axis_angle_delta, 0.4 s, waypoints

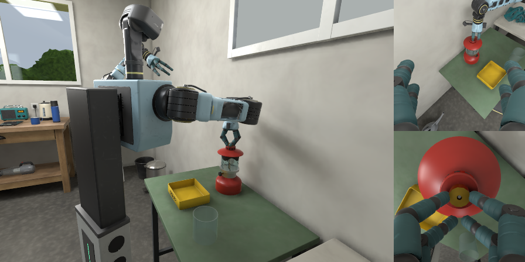R 557 -101 286, 0 0 -100, 25 -97 0, 21, tips 18 -19 131, 19 19 131, -19 10 128, -19 -10 128. L 469 341 675, 35 -71 -62, -92 -39 -7, 112, tips 19 66 131, 19 -66 131, -19 -66 131, -19 66 131. Base. Camera -348 -670 600, 72 65 -23, 67 -74 2

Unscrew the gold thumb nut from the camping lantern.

right position: 1.2 -1.4 0.0; rotation: 0.00 0.00 1.00 59.5; gripper: 0.6; thumb: 0.0 0.4 -0.1; index: 0.1 -0.7 -0.2; middle: 0.0 0.3 0.1; ring: 0.0 -0.3 0.1
left position: 0.0 0.0 0.0; rotation: 0.58 -0.81 0.05 0.1
base: 0.0 0.0 0.0
